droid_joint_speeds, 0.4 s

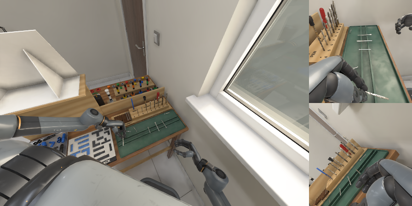R joints -22 30 -31 99 -59 29 155, 364 -19 57, -9 98 -17, 99 6 -16, 30, tips 17 23 123, 26 70 125, 6 70 124, -15 70 121. L joints -23 93 -31 107 -35 30 123, 316 312 44, -35 -38 -85, -88 45 16, 0, tips 16 -41 124, 24 -54 125, 6 -44 70, -13 -40 62. Torso joints 695. Base. Head 20 48. Camera 124 28 664, 63 23 -74, 34 -94 0

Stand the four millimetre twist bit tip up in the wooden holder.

[0.00, 0.00, 0.01, 0.00, -0.02, 0.00, 0.02, 0.68, 0.000, 0.000, 0.000, 0.000, 0.000, 0.000, 0.000, 0.000, 0.000, 0.000, 0.000, 0.000, -0.80, -0.39, 1.03, 0.27, 0.04, -0.36, -0.99, 1.00, 0.000, 0.000, 0.000, 0.000, 0.000, 0.000, 0.000, 0.000, 0.000, 0.000, 0.000, 0.000, -0.002, 0.000, 0.000, 0.000, 0.00, 0.00]
